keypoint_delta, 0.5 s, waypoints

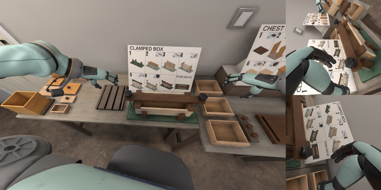R 352 301 234, 9 97 24, -58 -15 80, 56, tips 13 5 104, 18 74 105, 3 73 105. L -157 301 269, 6 97 25, -97 11 -21, 56, tips 13 -5 105, 18 -74 106, 3 -74 105. Base. Head 12 48. Camera 550, -2 81 58, 100 2 0

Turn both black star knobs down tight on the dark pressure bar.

done
